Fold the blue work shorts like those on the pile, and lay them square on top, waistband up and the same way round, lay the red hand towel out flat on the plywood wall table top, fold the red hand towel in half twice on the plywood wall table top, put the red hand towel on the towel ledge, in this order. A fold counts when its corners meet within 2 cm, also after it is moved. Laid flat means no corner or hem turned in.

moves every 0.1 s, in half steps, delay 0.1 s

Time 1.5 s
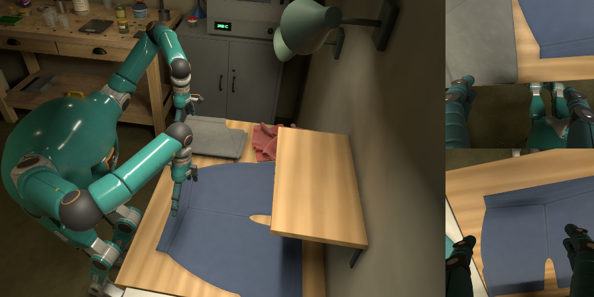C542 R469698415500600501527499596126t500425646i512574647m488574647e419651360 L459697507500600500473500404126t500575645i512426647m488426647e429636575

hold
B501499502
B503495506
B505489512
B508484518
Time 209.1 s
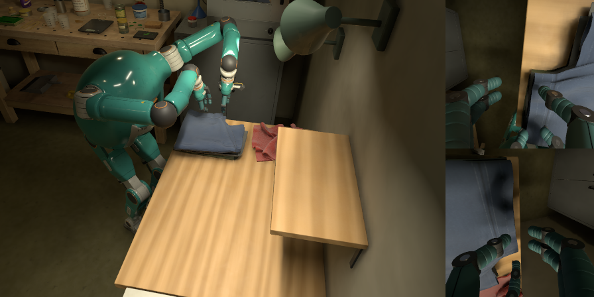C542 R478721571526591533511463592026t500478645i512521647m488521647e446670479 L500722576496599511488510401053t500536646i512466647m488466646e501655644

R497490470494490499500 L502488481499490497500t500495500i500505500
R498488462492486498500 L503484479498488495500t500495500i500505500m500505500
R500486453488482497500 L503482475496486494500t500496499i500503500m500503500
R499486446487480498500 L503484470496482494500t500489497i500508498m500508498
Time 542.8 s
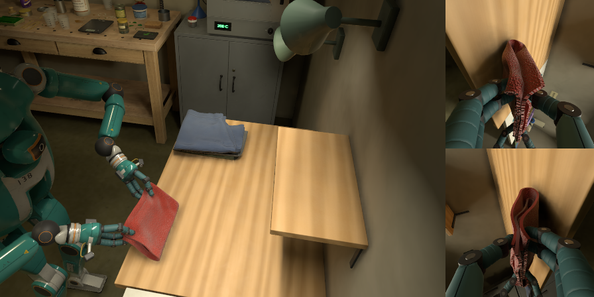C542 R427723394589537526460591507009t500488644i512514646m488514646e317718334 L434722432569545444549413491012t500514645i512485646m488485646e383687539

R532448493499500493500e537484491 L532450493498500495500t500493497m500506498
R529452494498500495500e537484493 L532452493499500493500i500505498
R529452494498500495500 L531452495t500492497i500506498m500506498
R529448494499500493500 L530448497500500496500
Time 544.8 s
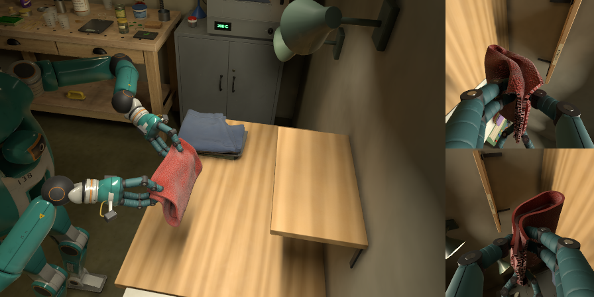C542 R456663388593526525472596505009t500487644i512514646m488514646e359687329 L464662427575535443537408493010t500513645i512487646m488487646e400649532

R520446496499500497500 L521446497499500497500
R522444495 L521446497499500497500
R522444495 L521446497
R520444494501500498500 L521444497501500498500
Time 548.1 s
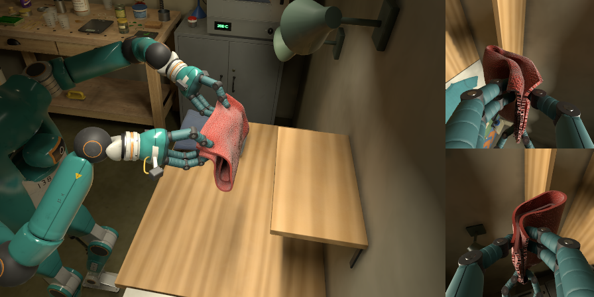C542 R495622381594522526476597504009t500487644i512514646m488514646e402659330 L503621420576531443534406494009t500513645i512487646m488487646e429629516

B554499501
L497498501 B547500501
B536500501
B523500500
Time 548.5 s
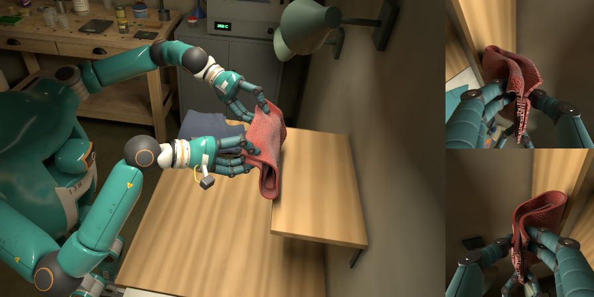C542 R516622377594522526476597504009t500487644i512514646m488514646e419659327 L523620416576531443534406494009t500513645i512487646m488487646e446628513

hold
hold
hold
hold
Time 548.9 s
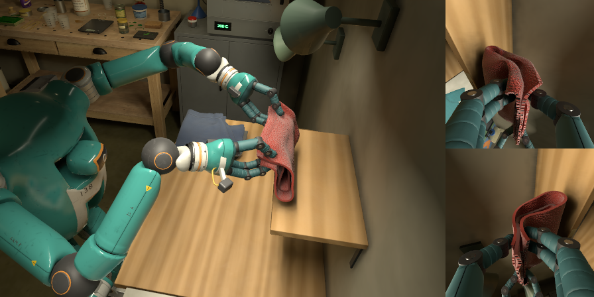C542 R521621377594522526477597504009t500487644i512514646m488514646e425659326 L528620415576531443533406494009t500513645i512487646m488487646e452628512

hold
hold
hold
hold
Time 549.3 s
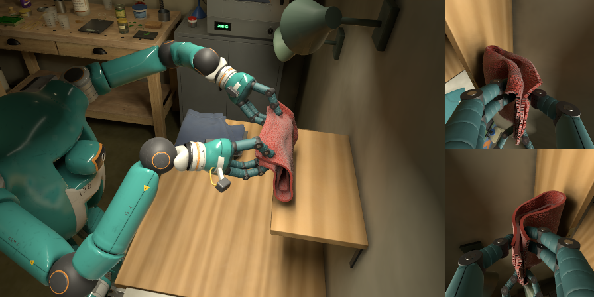C542 R522622377594522526476597504009t500487644i512514646m488514646e425659326 L529620415576531443534406494009t500513645i512487646m488487646e452629512

hold
hold
hold
hold
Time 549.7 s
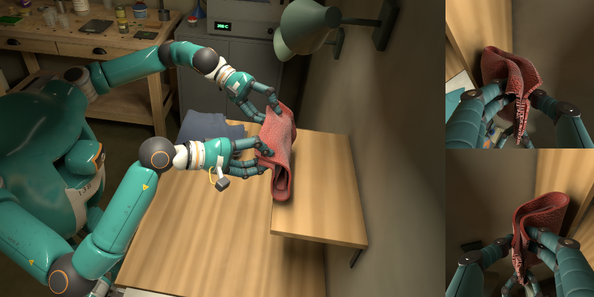C542 R521621377594522526476597504009t500487644i512514646m488514646e425659325 L529620415576531443534406494009t500513645i512487646m488487646e452629512

hold
hold
L500498500
hold
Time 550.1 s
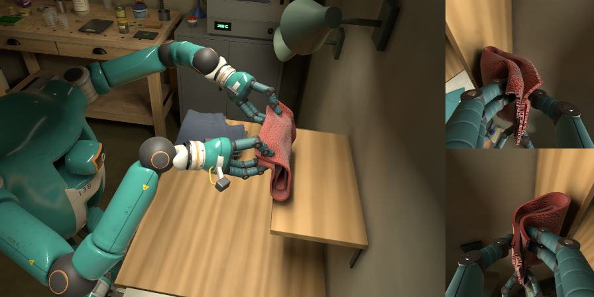C542 R521621377594522526476597504009t500487644i512514646m488514646e425659325 L529620415576531443534406494009t500513645i512487646m488487646e452628512

hold
hold
hold
hold
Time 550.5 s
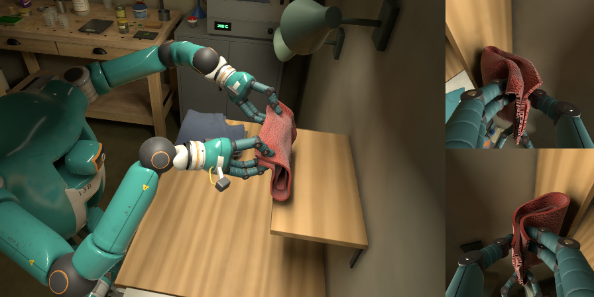C542 R521621377594522526476597504009t500487644i512514646m488514646e425659325 L529620415576531443534406494009t500513645i512487646m488487646e452628512

hold
R507500499 L507502499
R517500497 L515502496
R524502496 L525504494
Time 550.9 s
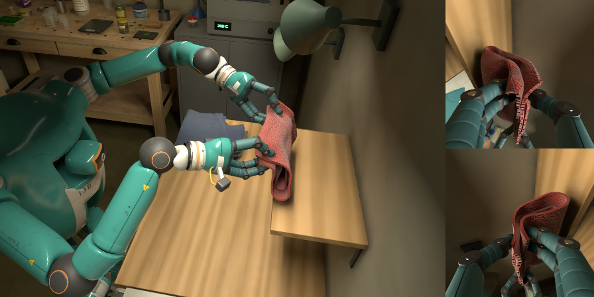C542 R522621377594522526477597504009t500487644i512514646m488514646e425658326 L530620415576531443534406494009t500513645i512487646m488487646e452629511

R529504494 L530504492
R532504493 L530504492
R531504495 L529506494
R529506494500502500500 L529508494500502500500
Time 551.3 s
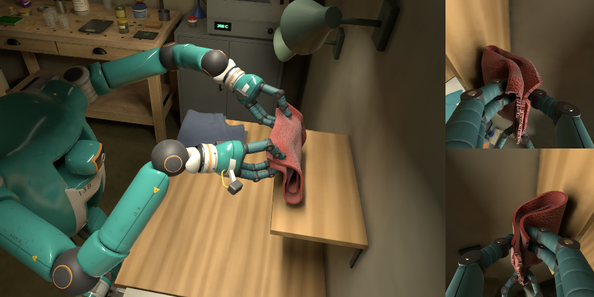C542 R528622375594522526476597504009t500487644i512514646m488514645e426657328 L535621413576531443534406494009t500513645i512487646m488487646e454629507

R529508494 L529508494
R527512495 L529510494
R527514495 L527512495499500497500
R527516495499500497500 L527518495
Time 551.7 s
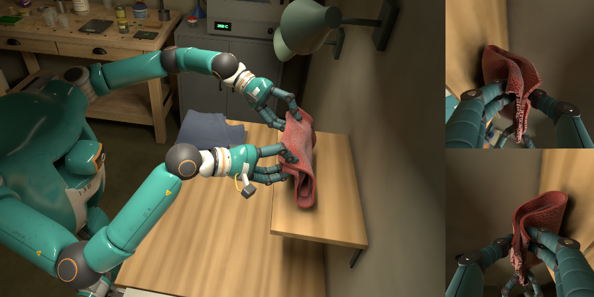C542 R535624374594522525476597504009t500487644i512514646m488514645e428656330 L542622412576531443534406494009t500513645i512487646m488487646e455630503

R525516494 L526518497
R520516494 L520516496501500498500
R514510498 L514512498
R507506499 L507506499
